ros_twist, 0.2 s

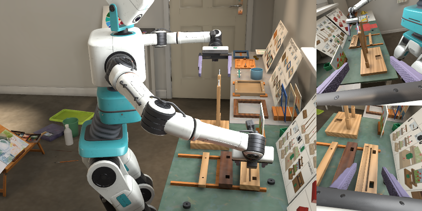R 487 -371 78, 24 69 -68, 95 -32 0, 78. L 495 195 236, -23 -83 -50, -96 27 0, 128. Base. Camera 62 -1485 796, 8 92 -38, 99 -11 -4

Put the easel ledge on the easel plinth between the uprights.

right_twist: {linear: {x: 0.000, y: 0.000, z: -0.090}, angular: {x: 0.00, y: 0.00, z: 0.00}}
right_gripper: {position: 0.078}
left_twist: {linear: {x: 0.000, y: 0.000, z: 0.000}, angular: {x: 0.00, y: 0.00, z: 0.00}}
left_gripper: {position: 0.128}
cmd_vel: {linear: {x: 0.000, y: 0.000}, angular: {z: 0.00}}
